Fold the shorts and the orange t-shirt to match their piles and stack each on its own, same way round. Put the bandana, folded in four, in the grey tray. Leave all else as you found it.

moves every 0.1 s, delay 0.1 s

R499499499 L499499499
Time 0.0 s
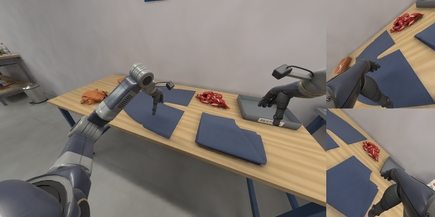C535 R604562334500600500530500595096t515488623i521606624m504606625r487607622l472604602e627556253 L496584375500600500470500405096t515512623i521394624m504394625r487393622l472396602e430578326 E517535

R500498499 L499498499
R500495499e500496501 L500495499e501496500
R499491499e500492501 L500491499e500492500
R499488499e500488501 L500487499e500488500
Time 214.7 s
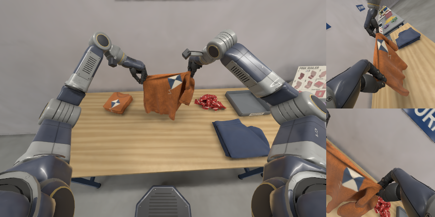C549 R541580383498599514483486598000t514539625i525549625m506549625r490543556l478542551e603562303 L473588378508600503406509466000t513460625i524453625m506447626r490457556l478458551e416574308 E500549

L499500498
R501500499
hold
hold
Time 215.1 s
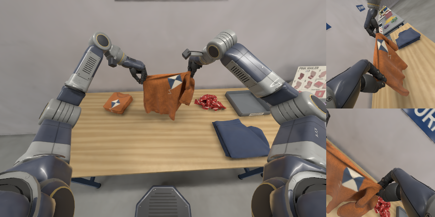C549 R541580383498599514483486598000t514539625i525549625m506549625r490543556l478542551e603562303 L473588378508600503406509466000t513460625i524453625m506447626r490457556l478458551e416574308 E500549

hold
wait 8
R500503498e499505500 L500503499e502503501
R500511498e499512500 L500511499e502511501
R501519499e500519500 L499519498e502519501
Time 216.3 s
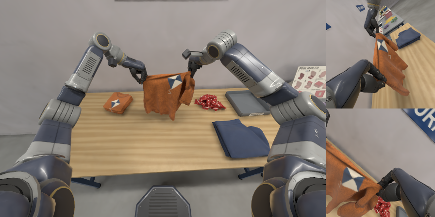C549 R541581383498599514483486598000t514539625i525549625m506549625r490543556l478542551e603562303 L473588378508600503406509466000t513460625i524453625m506447626r490457556l478458551e416575308 E500549

R501523499e500523500 L499524499e501522500
R500523499e500523500 L499523499e501521500
R500520499e499521500 L500520498e501519501
R501515498e499518501 L500515498e501517502
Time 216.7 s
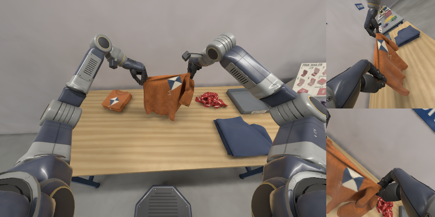C549 R541582383498599513483486598000t514539625i525549625m506549625r490543556l478542551e603563303 L473590378508600503406509466000t513460625i524453625m506447626r490457556l478458551e416576308 E500549

R501509498e499513501 L499509498e502512502
hold
hold
hold
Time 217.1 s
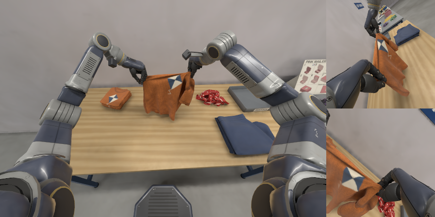C549 R541581383498599513483486598000t514539625i525549625m506549625r490543556l478542551e603563303 L473588378508600503406509466000t513460625i524453625m506447626r490457556l478458551e416575308 E500549

hold
hold
hold
R500504494 L500504495
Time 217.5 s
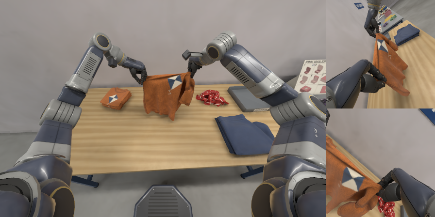C549 R541581383498599514483486598000t514539625i525549625m506549625r490543556l478542551e603563303 L473589378508600503406509466000t513460625i524453625m506447626r490457556l478458551e416575308 E500549

R500509489 L500509490
R500515484 L499514484
R500520480 L499518480
R500522478 L499520479
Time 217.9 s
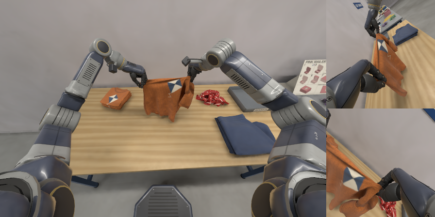C549 R540586378498599514483486598000t514539625i525549625m506549625r490543556l478542551e605566301 L473593373508600503406509466000t513460625i524453625m506447626r490457556l478458551e414579306 E500549

R500523477 L500520479
R500522478e510514488 L500521479
R500522478e509513488 L500521479e491518485
R500521478e508515488 L499520479
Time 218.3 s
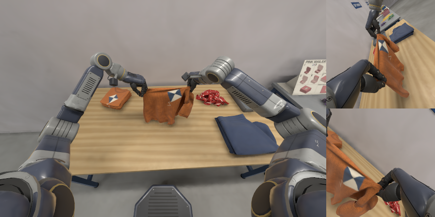C549 R540596369498599514483486598000t514539625i525549625m506549625r490543556l478542551e609572296 L473602365508600503406509466000t513460625i524453625m506448626r490457556l478458551e410588300 E500549

R500521477500500501500e507515487 L499520478500499500500
R500522477 L499520478
R500521478500500500500 L500520478
R500521478 L500520479
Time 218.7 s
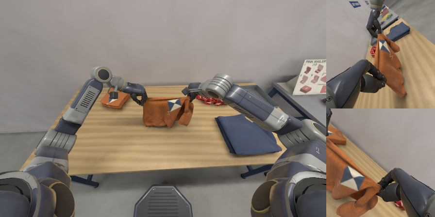C549 R540606360497599514483486597000t514539625i525549625m506549625r490543556l478542551e613579290 L473610356508600504407509466000t513460625i524453625m506448626r490457556l478458551e407596292 E500549

R500521477 L499520479
R500521477 L499520479
R500521477e504513485 L500521478
R500521477e504512484 L500520478
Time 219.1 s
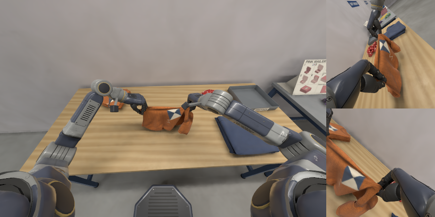C549 R540615350497599514483486597000t514539625i525549625m506549625r490543556l478542551e615586283 L473619347508600504407509466000t513460625i524453625m506448626r490457556l478458551e406605284 E500549

R500521477e503513483 L500520478
R500521478e503514482 L500520478
R500521478e502514481 L499521478
R500521477e502514480 L499521478
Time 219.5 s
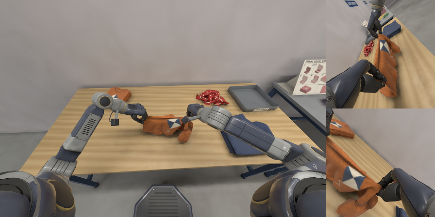C549 R540625341497599514483486597000t514539625i525549625m506549626r490543556l478542551e617592276 L473629338508600504407509466000t513460625i524453625m506448626r490457556l478458551e407613273 E500549

R500522477e502513479 L499520478
R500522478e502511479 L499520478
R500521478 L499521478e508513473
R501522478 L500521478e510512473
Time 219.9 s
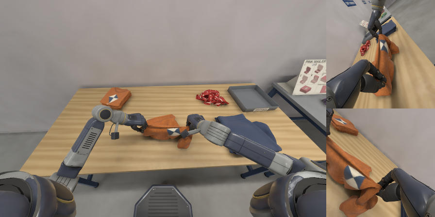C549 R540634332497599514483486597000t514539625i525549625m506549626r490543556l478542551e617598266 L473638329508600504407509466000t513460625i524453625m506448626r490457556l478458551e411621261 E500549

R500522478 L500520478e514513472
R500521477 L499520478e518512470
R500521477 L499521478
R500522478 L499521478
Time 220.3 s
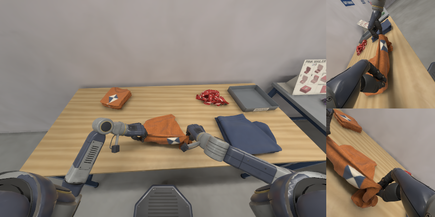C549 R540644322497599514483486598000t514539625i525549625m506549626r490543556l478542551e618601257 L473647320508600504407509466000t513460625i524453625m506448626r490457556l478458551e417627248 E500549

R500522478 L500520478e510503472
R500522478 L500520478e488492476
R500521479 L499520479e471483480
R500518483 L498517482e470481487
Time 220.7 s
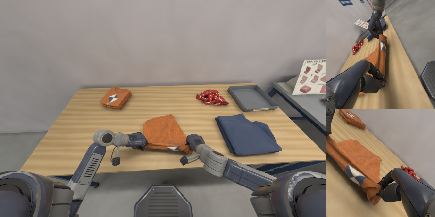C549 R540654313497599514483486597000t514539625i525549625m506549626r490543556l478542551e618602248 L473656311508600504406509466000t513460625i524453625m506448626r490457556l478458551e420628235 E500549

R500513488 L498512487e476484493
R500506493 L499506493e486490497
hold
hold
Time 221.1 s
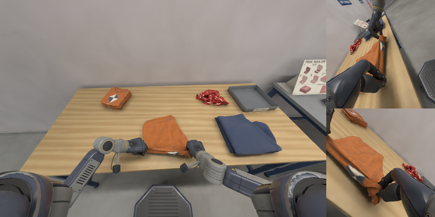C549 R540658309497599514483486598000t514539625i525549625m506549626r490543556l478542551e618603244 L474661307508600503406509466000t513460625i524453625m506448626r490457556l478458551e410621231 E500549

hold
L499499498e496497502
Rt505536481i494485492m499487490r500500501l500500501 Lt507464481i495513493m498516490r500500501l500500501e492495504
R500498499t502511494i499503499m500504497r500499502l500500503 L499498499t504489494i499495500m500499497r500501502l501502504e491494505
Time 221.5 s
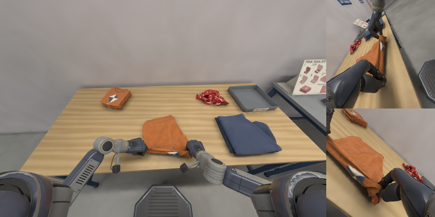C549 R540658309497599514483486598000t514539625i525549625m506549626r490543556l478542551e618602244 L473661306508600503406509466000t513460625i524453625m506447626r490457556l478458551e409621231 E500549

Rt501485499i501520501m501518500r501497506l501498506 L500498500500500500500t502516499i501477501m500482499r500502505l501502506e492495505
Rt500477500i499523500m501523500r500498505l501497507 Lt502523500i501478501m499480500r500502508l501502506e492494505
R500498499t500474501i499521499m500521501 L500499499t501525501i499480499m499481500e492494504
Rt500488500i498510499m500510500r500500502 L500498499t500511500i499490499m499492500r500500504e491494504
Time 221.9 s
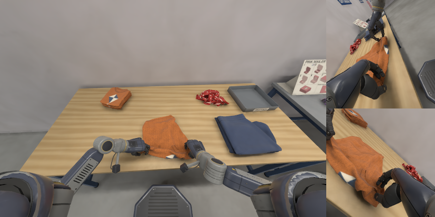C549 R540658309497599514483486598030t515525624i525570626m507570625r490540562l479539558e618602244 L473660306508600503406508466031t515476624i524431626m507429625r490460563l479461558e405618233 E500549

R500498499t500497500i499503500m500502500r500500502 Li500496500m500498500r500500502l500500501e491494505
Rr500500502 L500498499t500499500l500500501e492494505
R500498499i500499500r500500502 Lm500501500e493494504
Rt500501500r500500502 L500499499
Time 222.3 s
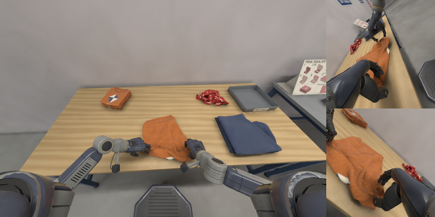C549 R540657309497599514483486598043t515518624i524576625m506575625r490540564l478539559e618602244 L473660306508600503406509466042t515482624i524425626m506424625r490460566l478461559e402616235 E500549

hold
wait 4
R501500500 L501500499
hold
R500500499
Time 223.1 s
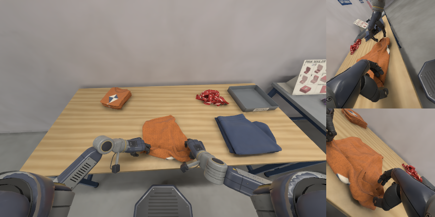C549 R541657309497599514483486598042t515518624i524575625m506575625r490540566l479539559e619602244 L473660306508600503406509466042t515481624i524425626m506425625r490460566l478461559e401615235 E500549

hold
R500498499 L499498499
R503491501500499500500 L497491501500498501500e492493505
R507482503499497499500 L495482503499495501500e486488509
R511473506497496499500 L493473507499492501500e489490508
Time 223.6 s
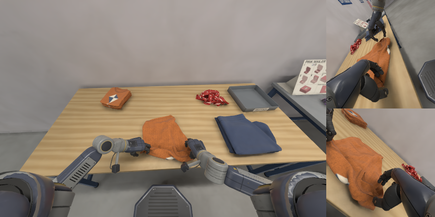C549 R541656309497599514483486597042t515518624i524575625m506575625r490540566l479539559e619601244 L473658307508600503407508464042t515481624i524425626m506425625r490460566l478461559e399614236 E500549

R512468509496495499500 L491468510499490502500
R510475512497494500500 L489474512499489502500
R507486514498494500500 L488484515499490502500
R507493517498495499500 L488490518500491501500
